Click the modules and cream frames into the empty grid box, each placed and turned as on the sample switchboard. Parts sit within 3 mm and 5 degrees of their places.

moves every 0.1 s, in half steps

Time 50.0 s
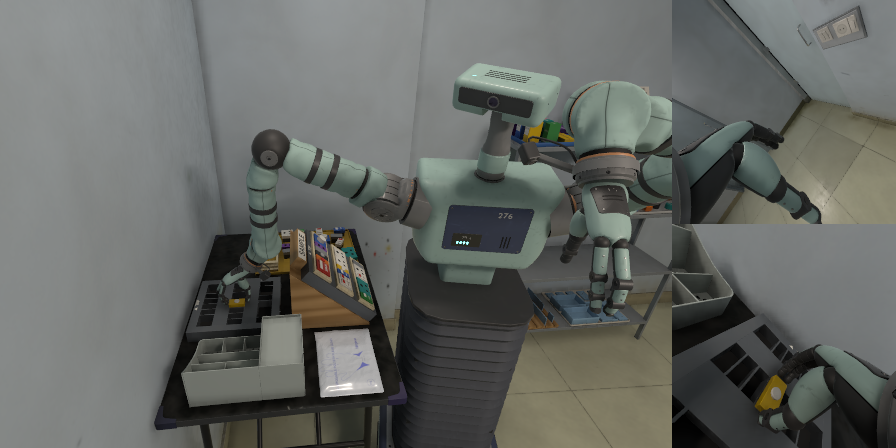C528 R432680478500600500401500490049t512507604i519569605m504569605e467566472 L577569349500600500513500599080t513510603i518411604m503410605e649544398

R503468502t500496500i499506500m500505500
R504466505t500499500
R503466520t500501500
R503468542m499500500
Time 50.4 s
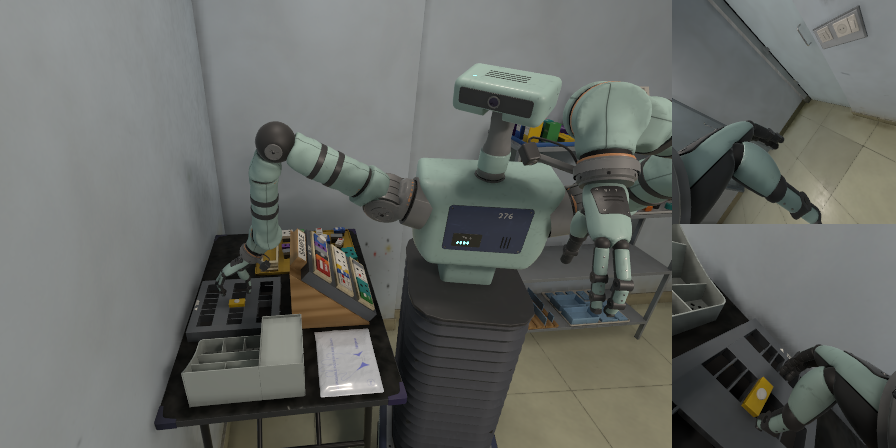C528 R432673481500600500401500489056t512505604i518573605m504573605e470561469 L577569349500600500513500599080t513510603i518411604m503410605e649544398

R507462568
R510454590t500501500
R513446602
R519446612
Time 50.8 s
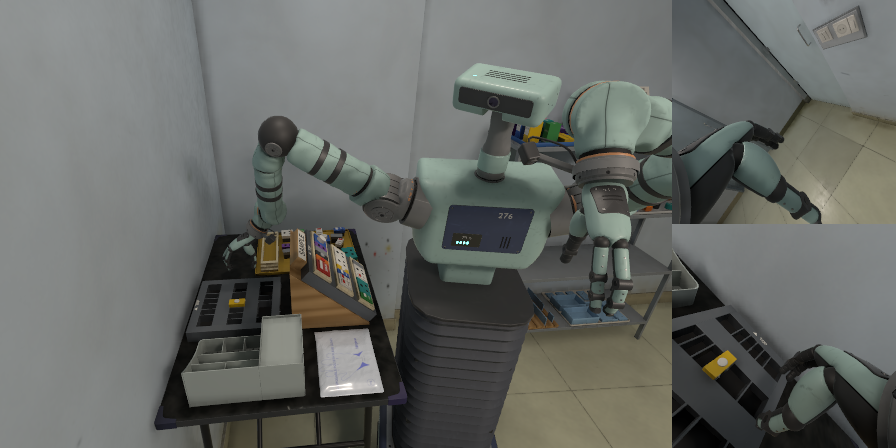C528 R434664500500600500401500490055t512505604i518573605m503573605e472558471 L577569350500600500513500599080t513510603i518411604m503410605e649544398

R526450616
R533456617
R538464616
R546472616
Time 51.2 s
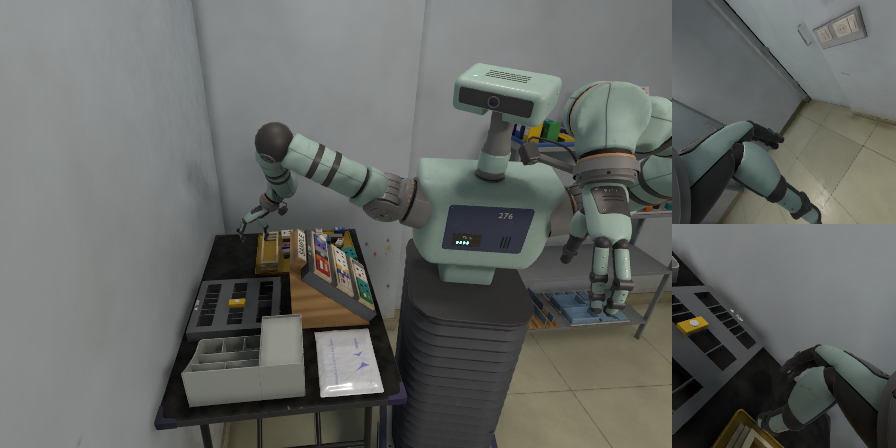C528 R441655526500600500401500489055t512505604i518573605m503573605e468563476 L577569349500600500513500599080t513510603i518411604m503410605e649544398

R555480613
R565490611
R573502607
R579514599
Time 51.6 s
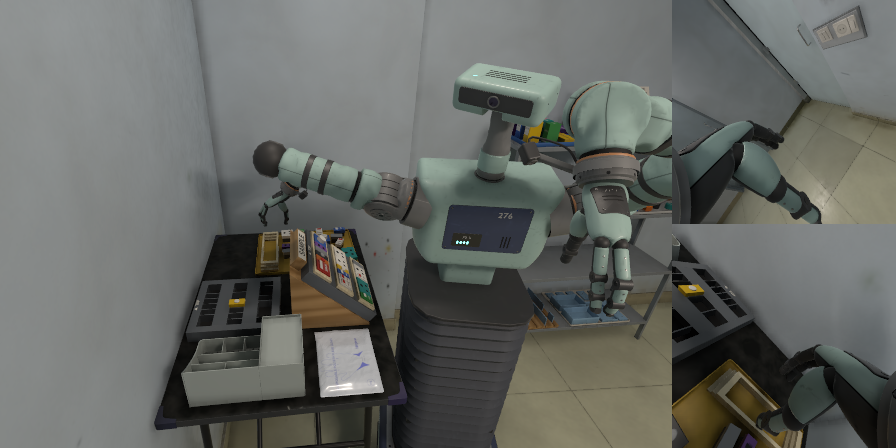C528 R455654550500600500401500489055t512505604i518573605m503573605e463578490 L577569349500600500513500599080t513510603i518411604m503410605e649544398

R586526589
R590536580
R595546571
R596554562
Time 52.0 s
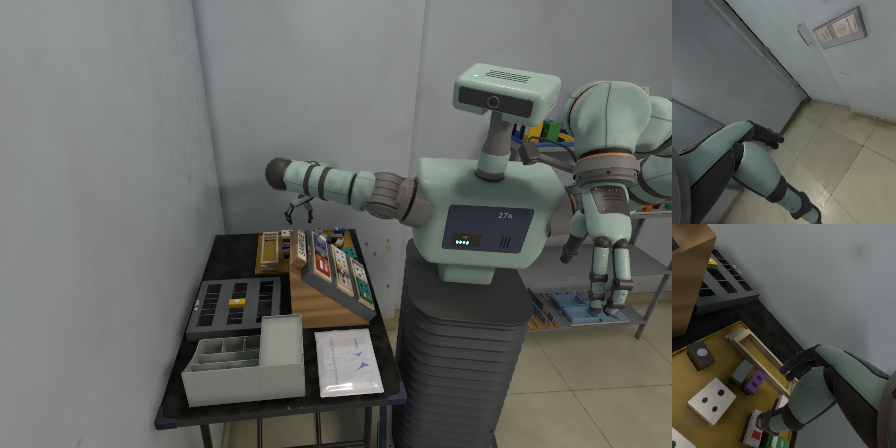C528 R475664567500600500401500489055t512505604i518573605m503573605e466596510 L577569349500600500513500599080t513510603i518411604m503410605e649544398

R591556548500498500500
R584556538
R567552527
R547546517
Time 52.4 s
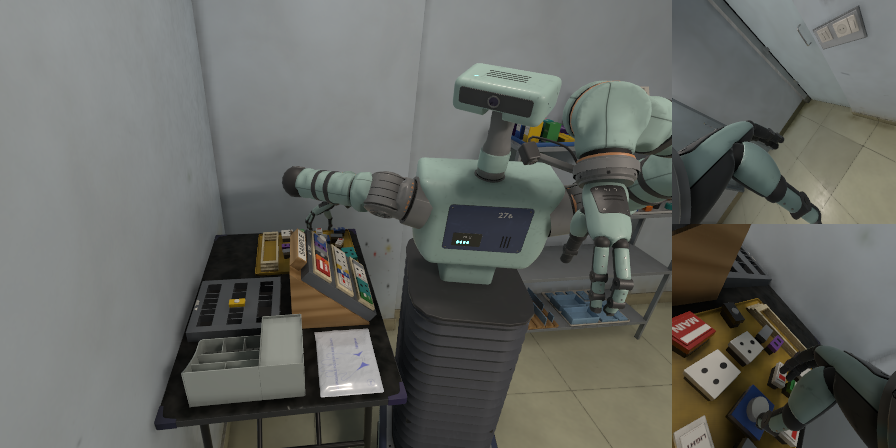C528 R490675574500600499401500488055t512505604i518573605m503573605e476607524 L577569350500600500513500599080t513510603i518411604m503410605e649544398

R524544508
R508544503
R502532501
R500520500
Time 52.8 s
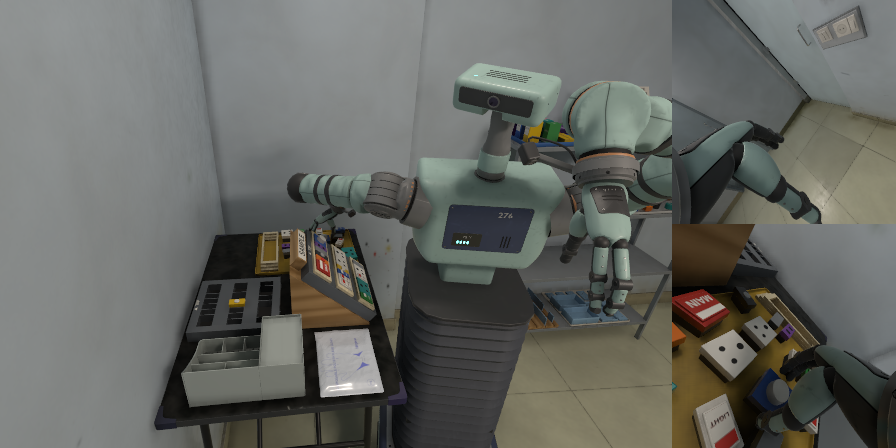C528 R493685575500600499401500489055t512505604i518573605m503573605e479613527 L577569350500600500513500599080t513510603i518411604m503410605e649544398

R500508500
hold
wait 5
Rt500505500i500495500m500495500
hold
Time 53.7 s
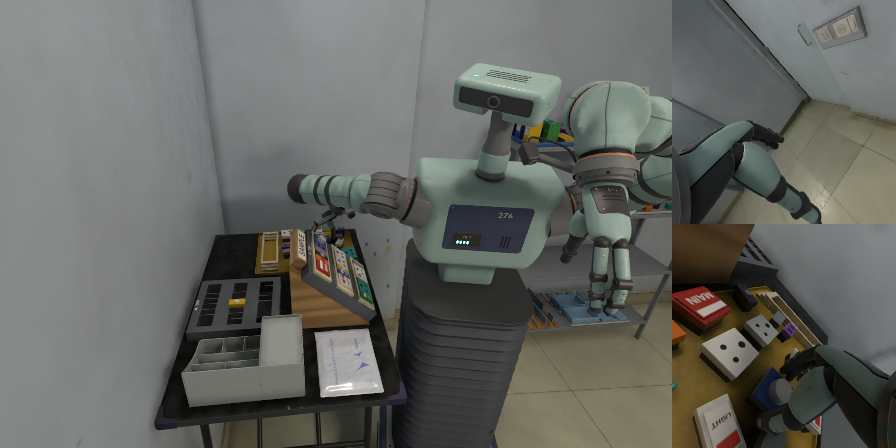C528 R493685575500600500401500489054t512506604i518573605m503572605e479614526 L577569350500600500513500599080t513510603i518411604m503410605e649544398

Rt500505500i500495500m500495500
Rt500505500i500495500m500495500
Rt500505500i500495500m500495500
Ri500495500m500495500
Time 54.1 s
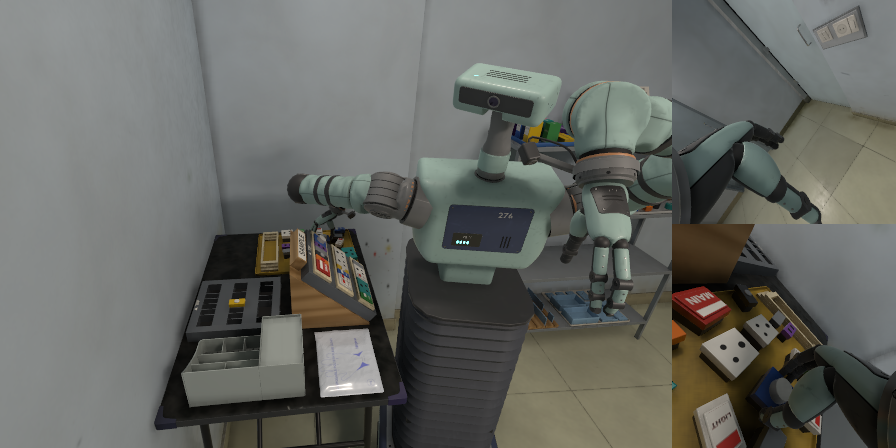C528 R493685575500600500401500489042t513511605i518566605m503566606e479614526 L577569350500600500513500599080t513510603i518411604m503410605e649544398

Rt500503500i500498500m500499500
Rt501512499i500494499m500497499
Rt501520496i500489498m500494498
Rt502523496i499487498m500493498
R502492501t501523495i499485497m500491498
R503480500
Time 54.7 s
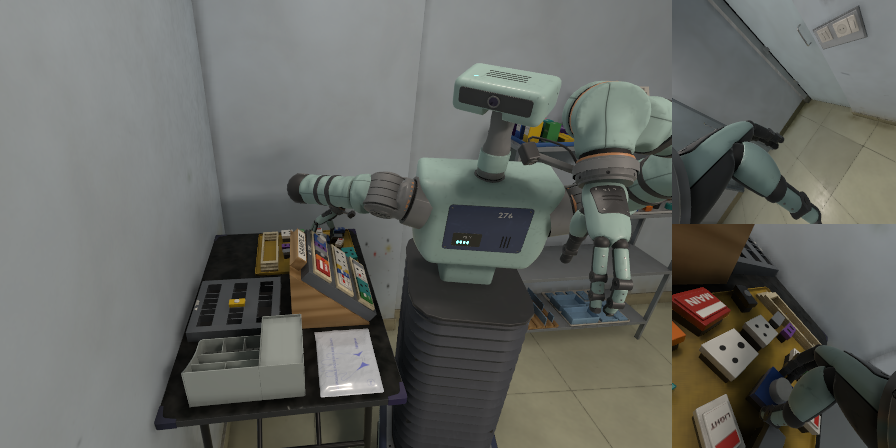C528 R493684575500600500401500489040t513513605i517565605m503565605e479614526 L577569350500600500513500599080t513510603i518411604m503410605e649544398

R503470500m501491498
R502466501
R503466502
R503466502
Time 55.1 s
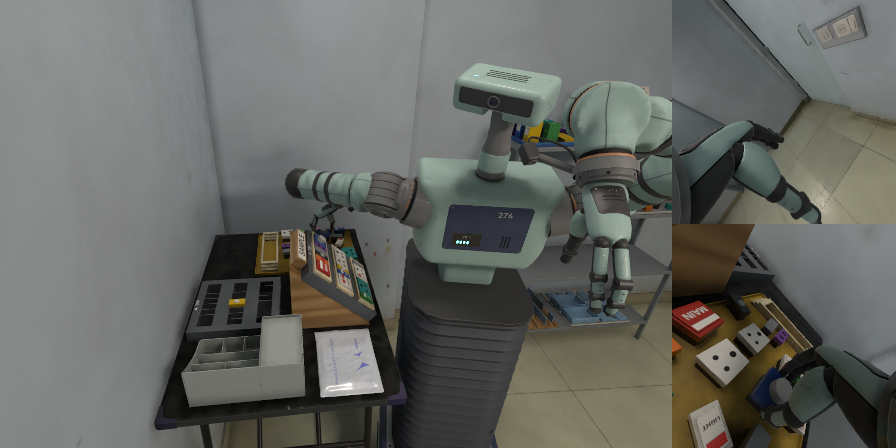C528 R493677575500600500401500489040t513513605i517565605m504565605e477609526 L577569349500600500513500599080t513510603i518411604m503410605e649544398

R491470496
R472474487
R449474475
R429470462e459474442
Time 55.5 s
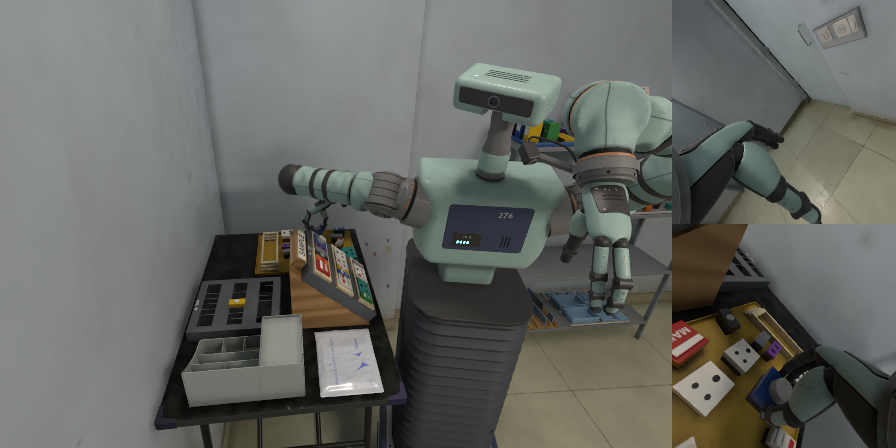C528 R485672571500600500401500489040t513513605i517565605m504565605e473604521 L577569350500600500513500599080t513510603i518411604m503410605e649544398

R413470450e455466427
R401470441e459448422
R399474435e465440416
R399476432499502502500
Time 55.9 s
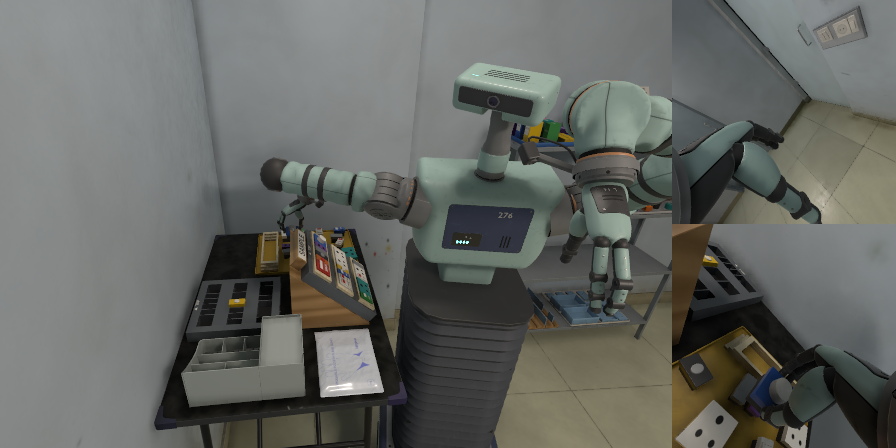C528 R463667557500600500401500489040t513513605i517565605m504565605e464594504 L577569349500600500513500599080t513510603i518411604m503410605e649544398

R403482430
R405486427
R407490421
R409496415
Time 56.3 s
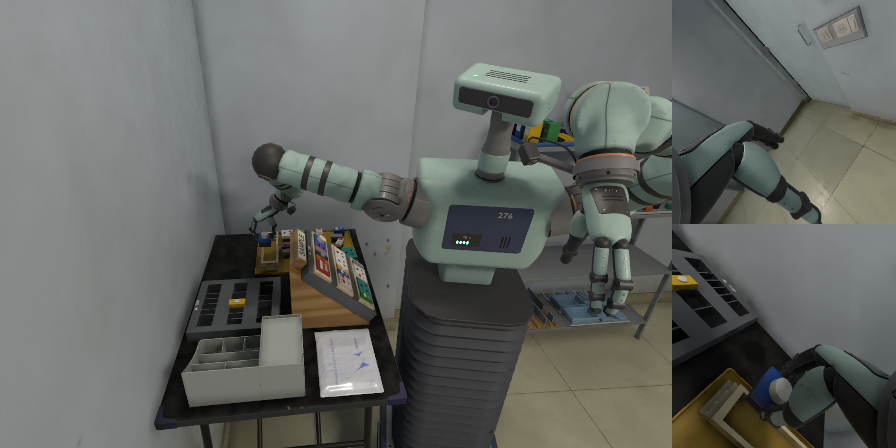C528 R441665539500600500401500490040t513513605i517565605m504565605e463580489 L577569349500600500513500599080t513510603i518411604m503410605e649544398

R413502413
R417506411
R422512407
R429518405
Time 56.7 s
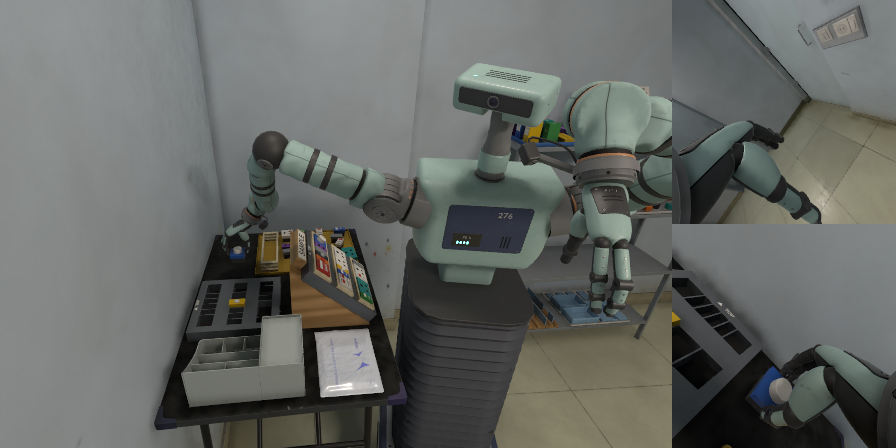C528 R423667518500600500401500490040t513513605i517565605m504565605e465570481 L577569349500600500513500599080t513510603i518411604m503410605e649544398

R435522407
R444526411
R456526425500502500500
R469526444
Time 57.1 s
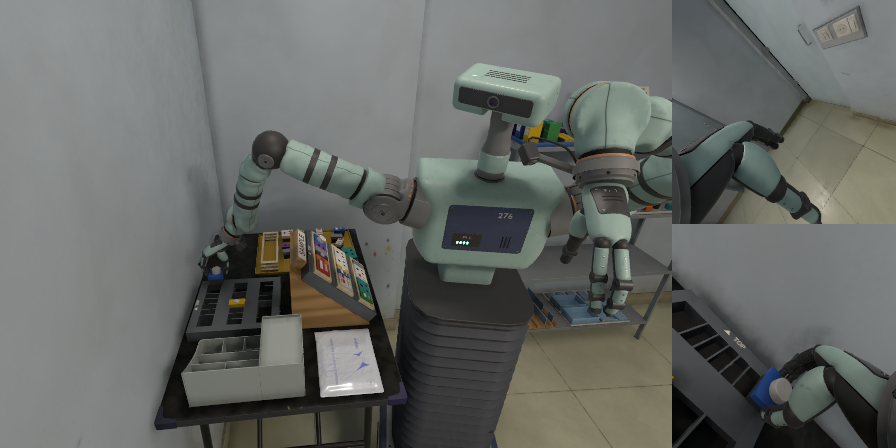C528 R411674500500600500400500491040t513513605i517565605m504565605e466569480 L577569349500600500513500599080t513510603i518411604m503410605e649544398

R484518465
R495508486
hold
R503496502
hold
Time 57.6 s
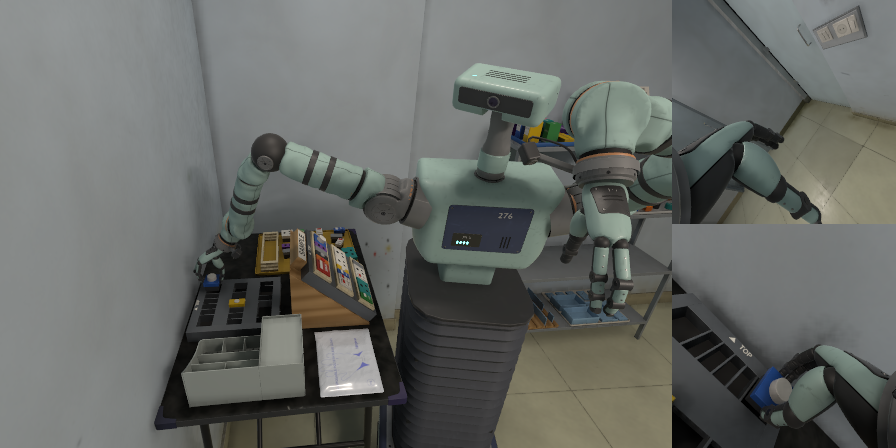C528 R410676497500600500400500490040t513513605i517565605m504565605e465571480 L577569349500600500513500599080t513510603i518411604m503410605e649544398

hold
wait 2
R503502502500498500500
R503506502
R502508504
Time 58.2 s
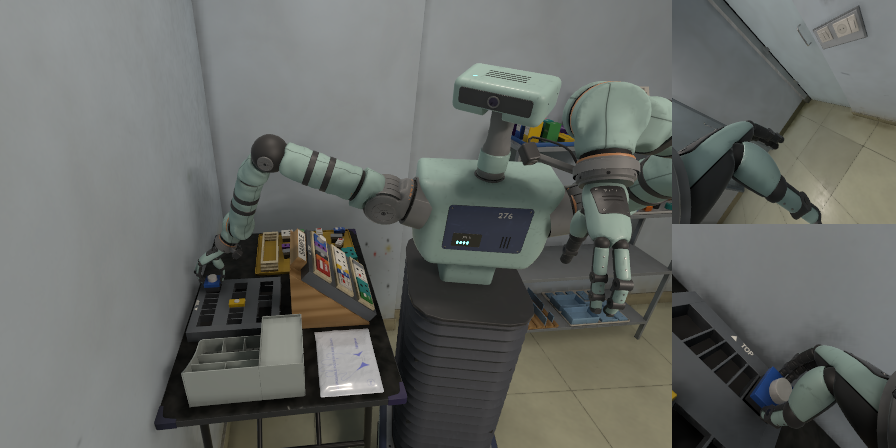C528 R410677497500600500401500490040t513513605i517565605m504565605e465572480 L577569349500600500513500599080t513510603i518411604m503410605e649544398

R502506501497500500500
R504504498
R505500496500500500500
R500500503
